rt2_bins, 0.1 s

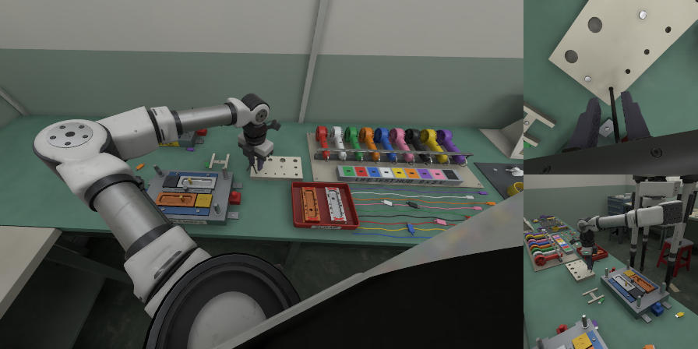R 662 -178 69, 0 0 -100, -87 -50 0, 26. Base. Head -22 52. Camera 240 -28 586, 57 -23 -79, -38 -93 0

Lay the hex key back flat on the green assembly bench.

0 128 128 137 128 128 128 194 128 128 128 128 128
